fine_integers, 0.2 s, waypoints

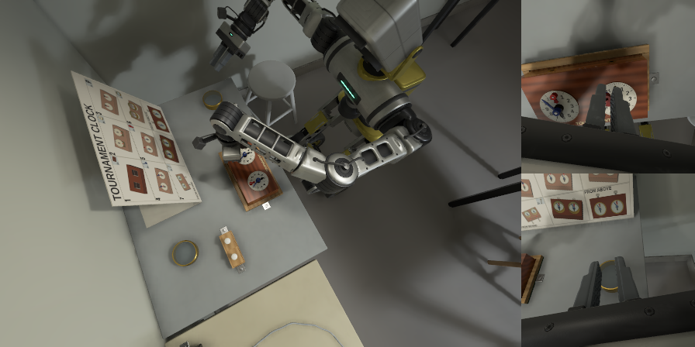R 444 -297 953, 81 15 -57, 18 -98 0, 19. L 523 18 904, 1 1 -100, -38 -93 -1, 8. Base. Camera 595 317 1578, -17 -29 -94, -89 45 2
44426,-29713,95292,-26996,-2413,-14094,1940,52337,1835,90395,-30771,6007,-92,826,0,0,0

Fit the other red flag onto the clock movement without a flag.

44426,-29709,95291,-26993,-2415,-14095,1940,51827,763,89334,-30669,6522,-87,27,-13,0,0
